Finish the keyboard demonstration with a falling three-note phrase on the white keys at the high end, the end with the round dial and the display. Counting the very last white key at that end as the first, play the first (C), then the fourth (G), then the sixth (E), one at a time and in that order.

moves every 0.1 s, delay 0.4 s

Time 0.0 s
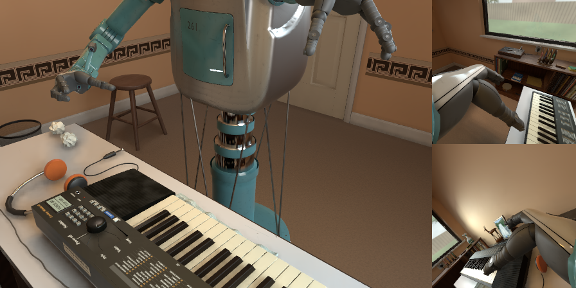C528 R427571451576504436437486424096t515488623i521606624m504606625e407564571 L550531384501572431400500499096t515512623i521394624m504394625e577455434

hold
Lt507496501i500497499m500499500
Lt537474501i501491496m500491499
Lt557443487i503475486m500478495
Lt549419466i505470479m500462483
Lt509414453i504473478m500465480
Lt485440464m500479484
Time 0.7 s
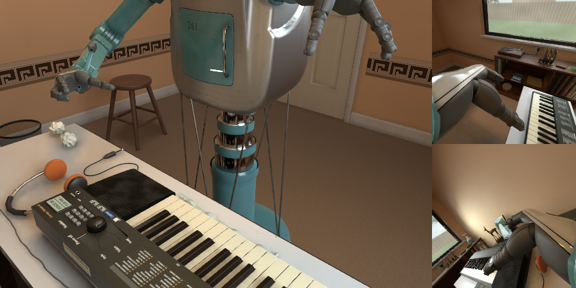C528 R427571451576504435437486424096t515488623i521606624m504606625e407564571 L550531384501572431400500499096t517511623i521394624m504394625e577455434

Lt480469482i501495495m500492492
Lt491490494i499500500m500500499
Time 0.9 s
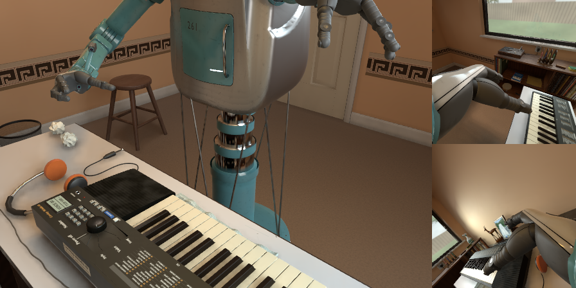C528 R427571451576504436437486424096t515488623i521606624m504606625e407564571 L550531384501572431400500499089t554487623i522384620m504383624e577455434

Lt495506506i493523517m500525515
Lt492521512i490557526m500575515
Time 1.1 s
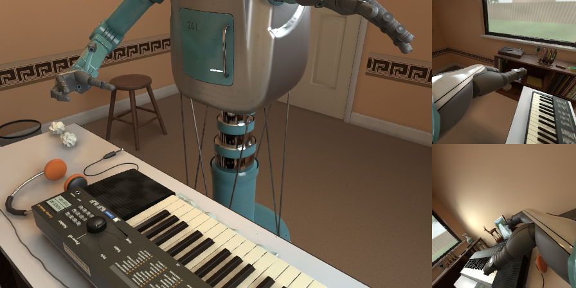C528 R427571451576504436437486424096t515488623i521606624m504606625e407564571 L550531384501572431400500499054t579429594i525365607m504355611e577455434

Lt482535511i494577518m502599479
Lt471543500i498560504m502571454
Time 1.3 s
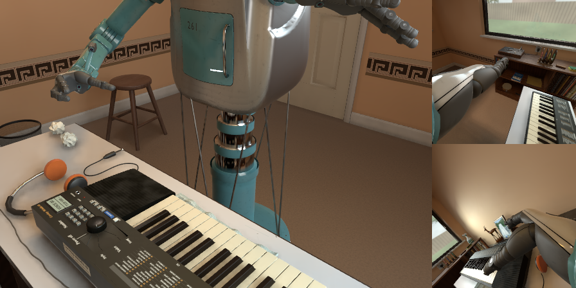C528 R427571451576504436437486424096t515488623i521606624m504606625e407564571 L550531384501572431400500499031t563401577i526361602m504349606e577455434

Lt473536494i500532497m503529460
Lt482522494
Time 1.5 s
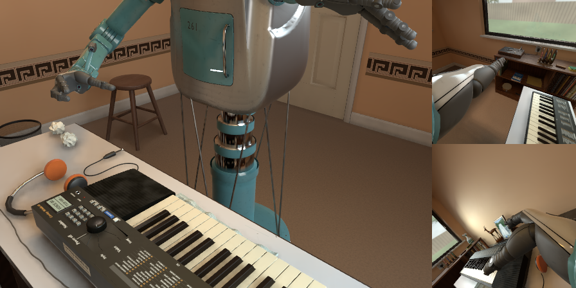C528 R427571451576504436437486424096t515488623i521606624m504606625e407564571 L550531384501572431400500499024t560400578i523368609m504356612e577455434

Lt491508496i500504499m500502493
Lt496502497m500500495
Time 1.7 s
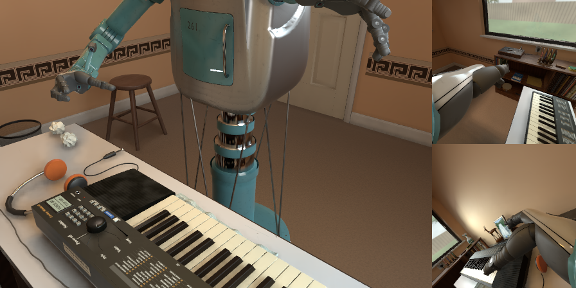C528 R427571451576504436437486424096t515488623i521606624m504606625e407564571 L550531384501572431400500499000t550418588i516416629m503428619e577455434

L500501500t498502499m500500496
L499505501501500502500t498502499
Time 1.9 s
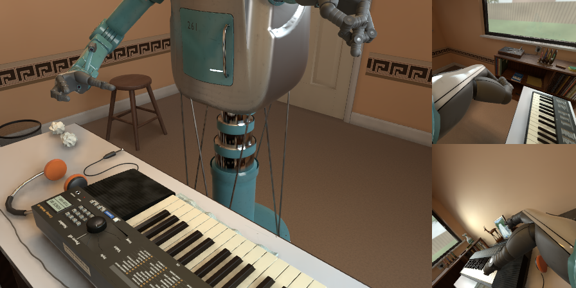C528 R427571451576504436437486424096t515488623i521606624m504606625e407564571 L550531384501572431400500499000t532445585i517448626m506455583e577455434

L496512502503499506500
L494520503505499510500t499500498i500501500e507508493
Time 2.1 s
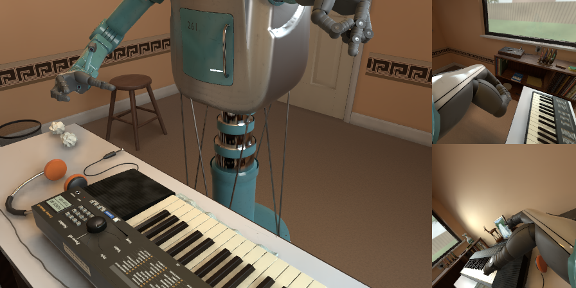C528 R427571451576504435437486424096t515488623i521606624m504606625e407564571 L550531384501572431400500499000t524454583i517449625m506457578e577455434

L491527505507498514500t499500499e509511491
L487534508510497518500e512516489
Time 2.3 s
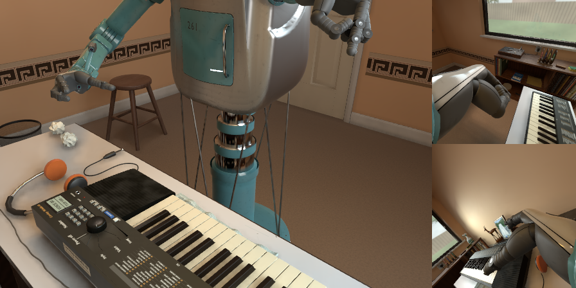C528 R427571451576504435437486424096t515488623i521606624m504606625e407564571 L550531384501572431400500499000t523455582i517451625m506456575e577455433

L482539511512495522500e515521487
L477543515513494526500e517526485
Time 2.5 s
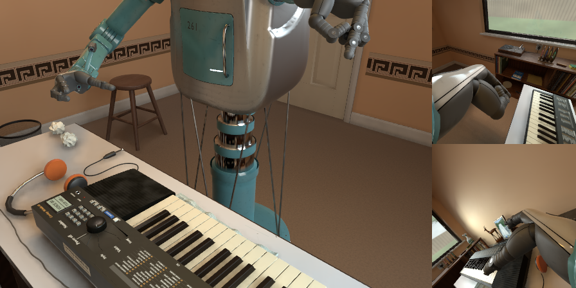C528 R427571451576504435437486424096t515488623i521606624m504606625e407564571 L550534385499574432400496498000t522456581i517452625m506457574e578456432

L472545520515492529500e518530484
L466544525518489531500e519535484
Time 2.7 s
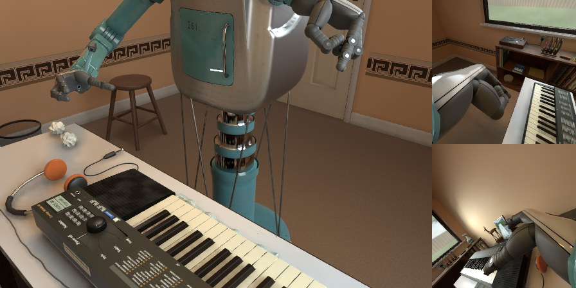C528 R427571451576504435437486424096t515488623i521606624m504606625e407563571 L548539386492576436401487497000t521456580i517452624m506457574e579458431

L459542528521486534500e520540485
L454537532523484536500e520545486
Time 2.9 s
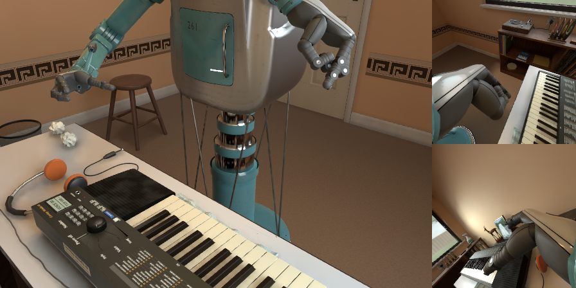C528 R427571451576504435437486424096t515488623i521606624m504606625e407564571 L544548388482580442404472491000t521456580i517452624m506457574e582463428

L450530535524481537500e520549488
L446521535527478538500e519553491
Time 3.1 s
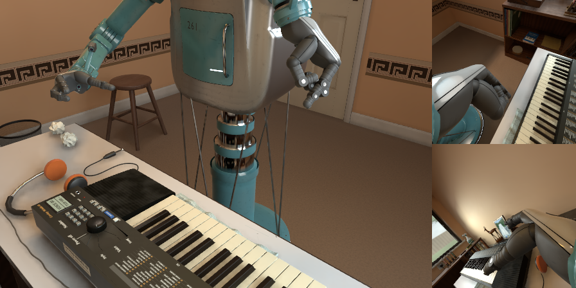C528 R427571451576504435437486424096t515488623i521606624m504606625e407563571 L537557392469580449413455482000t521456580i517452624m506457574e586469424

L444512534530475539500e516557495
L443502529532473539500e516560499
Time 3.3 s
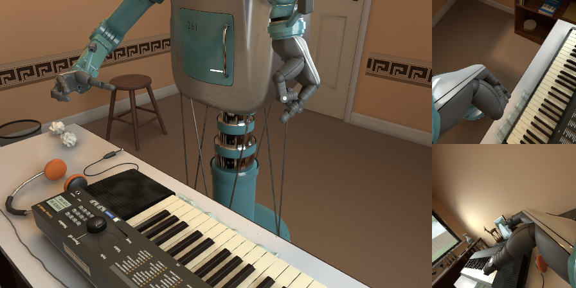C528 R427571451576504436437486424096t515488623i521606624m504606625e407564571 L528566399454578457428439466000t521456580i517452624m506457574e589477421

L446494525535471538500
L450487517537470537500
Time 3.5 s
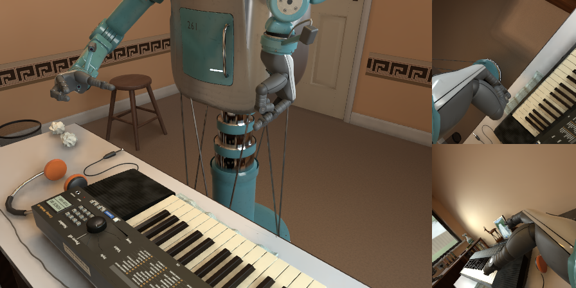C528 R426571451576504435437486424096t515488623i521606624m504606625e407563571 L520571404443573461445432452000t521456580i517452624m506457574e593487418

L456482509539469536500
L464480501540468534500
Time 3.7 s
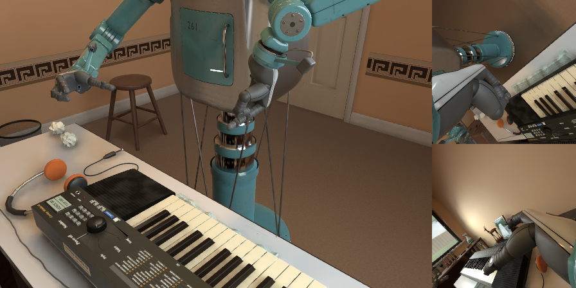C528 R427571451576504435437486424096t515488623i521606624m504606625e407564571 L505575413428560464482435426000t521456580i517452624m506457574e597499417

L472481494541468533500
L480484488542469532500e496567530
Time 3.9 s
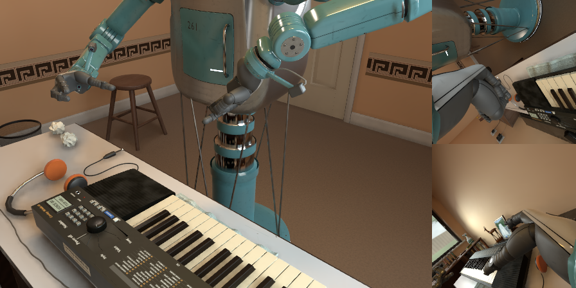C528 R427571451576504435437486424096t515488623i521606624m504606625e407564571 L494574419421549462515455412000t521456580i517452624m506457574e599512417

L489490483542469530500e493562534
L496496482541470528500e489554534
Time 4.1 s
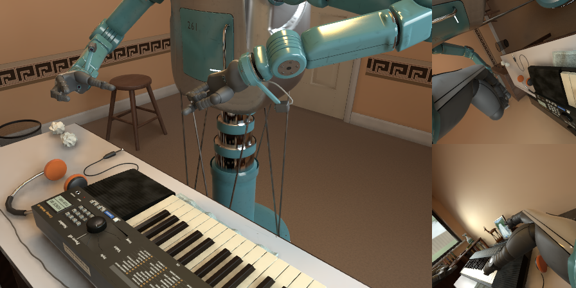C528 R427571451576504435437486424096t515488623i521606624m504606625e407564571 L484570420419539456543488410000t521456580i517452624m506457574e600525419

L502504482539470526500e486548536
L506511484537472525500e484543537
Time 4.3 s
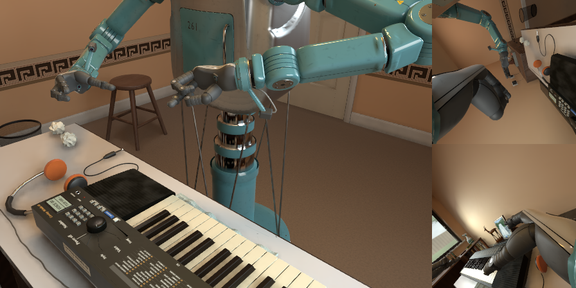C528 R427571451576504435437486424096t515488623i521606624m504606625e407564571 L478565419422535449561526425000t521456580i517452624m506457574e600537423

L510516487536473523500e482538537
L512520492534474520500e481533536
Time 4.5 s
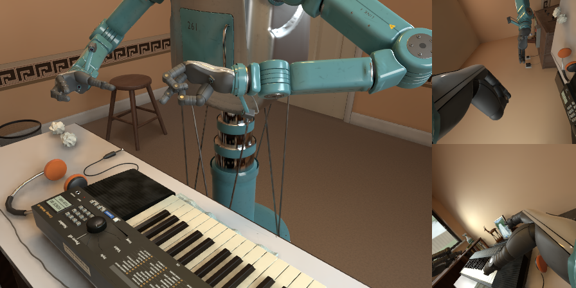C528 R427571451576504436437486424096t515488623i521606624m504606625e407564571 L476563415426535442565559453000t521456580i517452624m506457574e599550430

L512523497531476518500e481528535
L511525501528478516500e481523533
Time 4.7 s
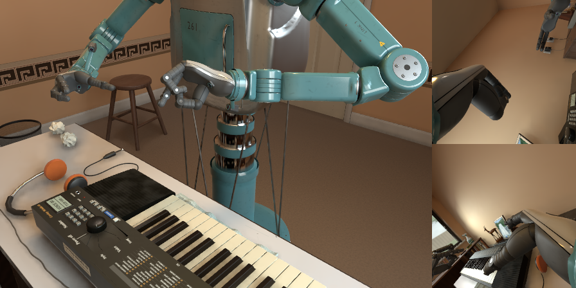C528 R427571451576504435437486424096t515488623i521606624m504606625e407564571 L476564411432539438558580487000t521456580i517452624m506457574e596560437

L511525504525480513500e482519531
L510523507523482511500e483516528
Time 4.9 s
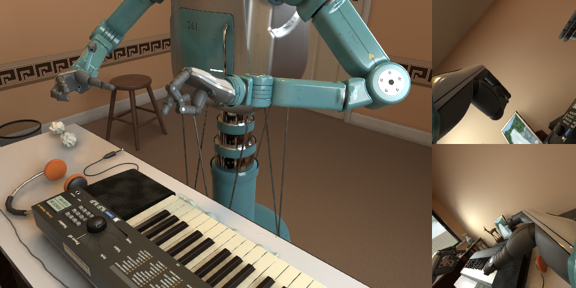C528 R427571451576504435437486424096t515488623i521606624m504606625e407564571 L478567408437545437543588520000t521456580i517452624m506457574e592568445

L508521509520484509500e484513524
L506517509516487507500e486509520
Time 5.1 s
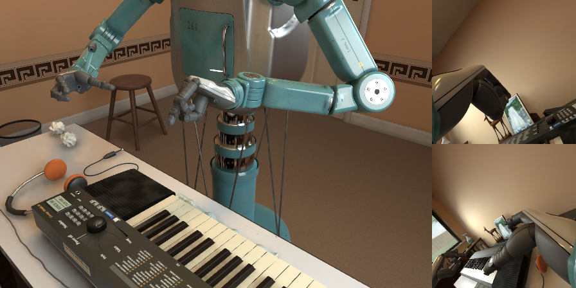C528 R427571451576504435437486424096t515488623i521606624m504606625e407564571 L481572407442552437525585547000t521456580i517452624m506457574e589574452

L505514508512490505500e489506516
L503510507509493504500e492505511
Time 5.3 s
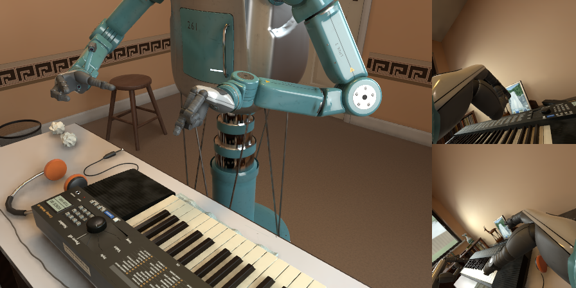C528 R427571451576504435437486424096t515488623i521606624m504606625e407564571 L484578408445558439509576565000t521456580i517452624m506457574e585578459

L502506504506495502500e494503507
L501503502503498501500
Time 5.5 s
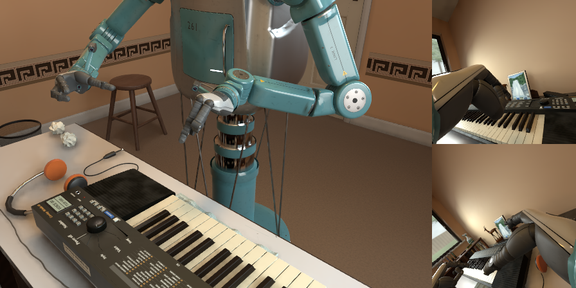C528 R427571451576504436437486424096t515488623i521606624m504606625e407564571 L485583410448563442495565576000t521456580i517452624m506457574e582581464

hold
L500500500
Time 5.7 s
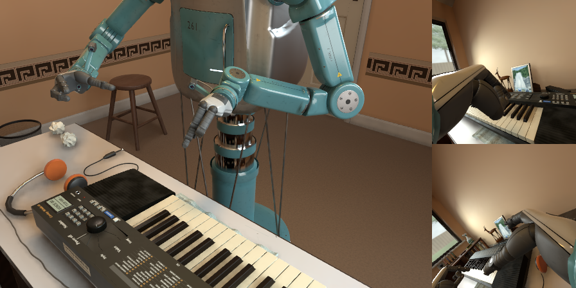C528 R427571451576504435437486424096t515488623i521606624m504606625e407564571 L487586412450566445487558581000t521456580i517452624m506457574e579582468

hold
hold
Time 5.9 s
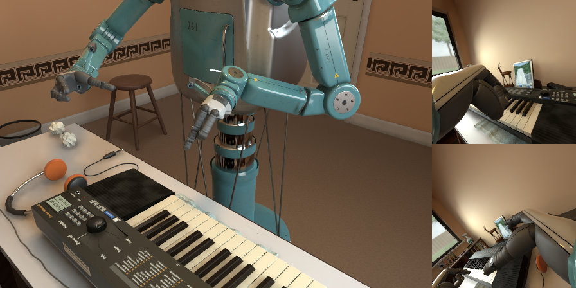C528 R427571451576504435437486424096t515488623i521606624m504606625e407564571 L487587413451568446483553583000t521456580i517452624m506457574e578583469

L496509497499501498500
L492519495498503496500
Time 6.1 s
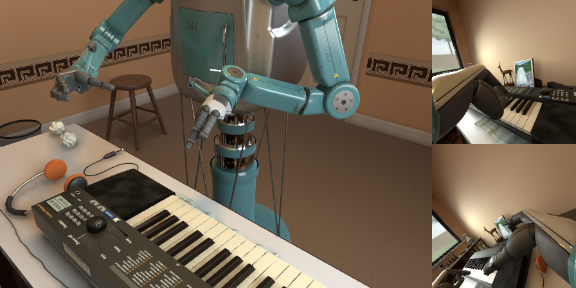C528 R427571451576504435437486424096t515488623i521606624m504606625e407564571 L487588413450568446482552583000t521456580i517452624m506457574e578583469

L488525493498505495500
L486527491498506494500
L487529491498506494500
